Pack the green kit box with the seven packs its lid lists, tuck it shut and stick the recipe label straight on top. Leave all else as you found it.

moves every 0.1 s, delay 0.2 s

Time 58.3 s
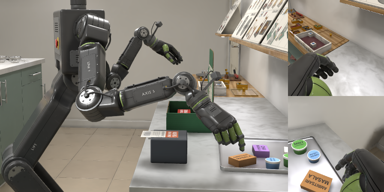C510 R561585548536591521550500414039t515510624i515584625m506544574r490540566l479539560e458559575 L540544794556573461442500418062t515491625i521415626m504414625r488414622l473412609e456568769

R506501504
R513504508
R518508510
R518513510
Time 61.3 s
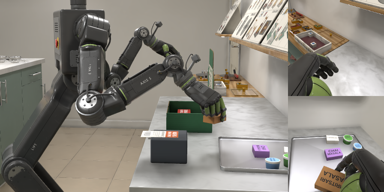C510 R556575594530591530572499431025t515519624i515573625m506545563r490541557l479541552e456564580 L540544794556573461442500418062t515491625i521415626m504414625r488414622l473412609e456568769

R486497564501487500500
R487498564501488500500
R489498564501488500500
R491499565500487500500
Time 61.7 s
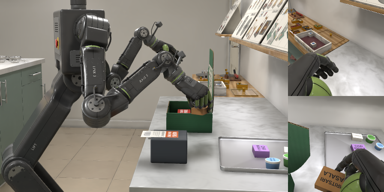C510 R548573626522591535585500447025t515519624i515573625m506545563r490543556l478542551e461567584 L540544794556573461442500418062t515491625i521415626m504414625r488414622l473412609e456568769

R492500565500487500500
R493501564501488500500
R494501564501488500500e525508538
R494501565500488500500e524506540
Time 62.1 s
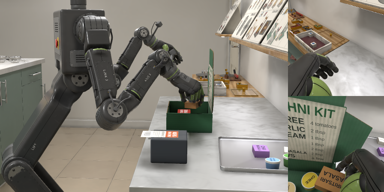C510 R545574654516591538593500463025t515519624i515573625m506545563r490543556l478542551e472573597 L540544794556573461443500418062t515491625i521415626m504414625r488414622l473412609e456568769

R495501563500488500500e521504542
R495501556501489500500e516503538
R496501546501491500500e512501531
R497500531501494500500e508500521
